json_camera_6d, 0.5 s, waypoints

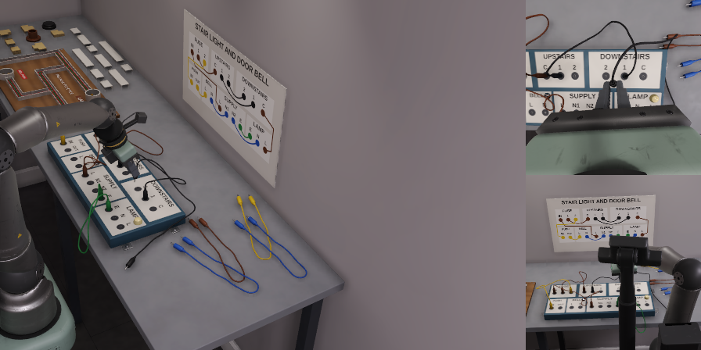R -354 -12 1734, 21 63 75, 62 50 -60, 11. Base. Camera 1168, 9 -80 -59
{"arm": {"position": [-0.354, -0.012, 1.734], "rotation": [0.757, -0.589, 0.283, 0.618, 0.504, -0.603], "gripper": 0.011}, "base": [0.000, 0.000, 0.000]}

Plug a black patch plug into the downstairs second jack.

{"arm": {"position": [-0.357, 0.005, 1.776], "rotation": [0.588, -0.772, 0.242, 0.764, 0.432, -0.479], "gripper": 0.000}, "base": [0.000, 0.000, 0.000]}
